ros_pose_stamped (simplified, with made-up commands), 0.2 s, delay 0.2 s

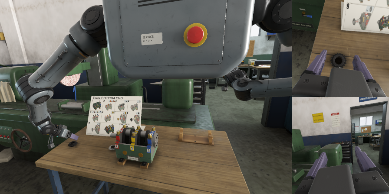R 535 -207 1276, 97 16 19, 14 -98 10, 80. L 258 705 864, 70 -3 -71, -6 -100 -1, 76. Base. Camera -452 -54 1370, 92 29 -28, 29 -96 -5
right_pose: {position: {x: 0.5349, y: -0.2067, z: 1.2759}, orientation: {x: -0.630, y: -0.084, z: -0.772, w: 0.025}}
right_gripper: {position: 0.0799}
left_pose: {position: {x: 0.2577, y: 0.7054, z: 0.8639}, orientation: {x: 0.925, y: -0.028, z: 0.378, w: 0.005}}
left_gripper: {position: 0.0757}
base: {forward: 0.0000, left: 0.0000, turn_left: 0.000}

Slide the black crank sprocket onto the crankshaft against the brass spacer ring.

right_pose: {position: {x: 0.5349, y: -0.2067, z: 1.2760}, orientation: {x: -0.630, y: -0.084, z: -0.772, w: 0.025}}
left_pose: {position: {x: 0.2624, y: 0.7057, z: 0.8402}, orientation: {x: 0.925, y: -0.023, z: 0.380, w: 0.007}}
